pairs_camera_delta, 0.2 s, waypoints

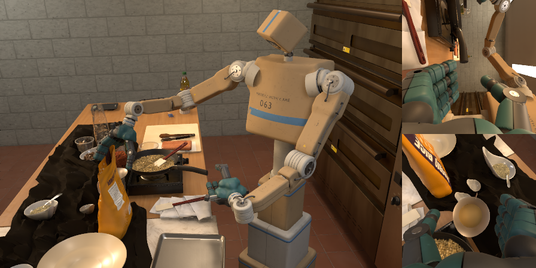R -409 127 1712, -30 94 -15, -87 -21 45, 144, tips 0 -86 180, 43 83 183, 14 83 183, -14 83 183, -43 83 183. L 79 188 1564, -30 -37 88, 1 -92 -39, 56, tips 0 43 180, 43 -39 184, 14 -39 184, -14 -39 184, -43 -39 184. Camera 953, -3 -92 -38

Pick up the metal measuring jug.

R: position x=-7 y=+5 z=+7 rotation rx=+0.9 ry=+1.6 rz=-3.4 grip=+1 thumb thumb_x=+0 thumb_y=-1 thumb_z=+0 index index_x=+0 index_y=+1 index_z=+1 middle middle_x=+0 middle_y=+1 middle_z=+1 ring ring_x=+0 ring_y=+1 ring_z=+1 little little_x=+0 little_y=+1 little_z=+1 | L: position x=-13 y=+3 z=+14 rotation rx=-1.6 ry=+1.6 rz=-0.6 grip=-1 thumb thumb_x=+0 thumb_y=-1 thumb_z=+0 index index_x=+0 index_y=+0 index_z=+0 middle middle_x=+0 middle_y=+0 middle_z=+0 ring ring_x=+0 ring_y=+0 ring_z=+0 little little_x=+0 little_y=+0 little_z=+0
